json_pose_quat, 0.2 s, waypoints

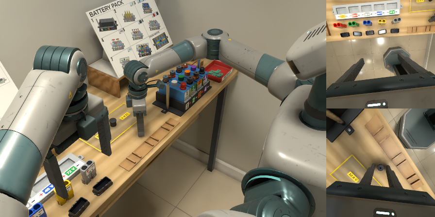R 609 -127 18, -1 -1 -100, -63 78 0, 42. L 451 288 291, 0 0 -100, 0 -100 0, 128. Base. Camera 81 565 803, 41 -67 -62, -85 -53 0
{"right": {"position": [0.609, -0.127, 0.018], "rotation": [0.004, 0.334, -0.943, 0.002], "gripper": 0.042}, "left": {"position": [0.451, 0.288, 0.291], "rotation": [0.001, 1.000, 0.000, -0.001], "gripper": 0.128}, "base": [0.000, 0.000, 0.000]}

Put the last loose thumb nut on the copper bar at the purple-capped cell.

{"right": {"position": [0.610, -0.128, 0.018], "rotation": [0.002, 0.334, -0.943, -0.001], "gripper": 0.002}}
